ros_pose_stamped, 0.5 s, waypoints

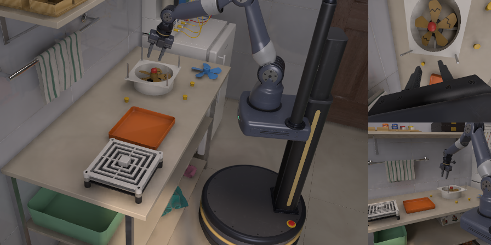R 593 -106 219, 28 -4 -96, -95 -12 -27, 44. Base. Camera 402 1614 1087, 1 -81 -58, -100 -6 7
pose: {position: {x: 0.5926, y: -0.1055, z: 0.2191}, orientation: {x: -0.738, y: 0.660, z: -0.120, w: 0.078}}
gripper: {position: 0.0438}
base: {forward: 0.0000, left: 0.0000, turn_left: 0.000}

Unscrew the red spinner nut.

pose: {position: {x: 0.6088, y: -0.1997, z: 0.1641}, orientation: {x: -0.634, y: 0.773, z: -0.001, w: 0.009}}
base: {forward: 0.0000, left: 0.0001, turn_left: 0.000}
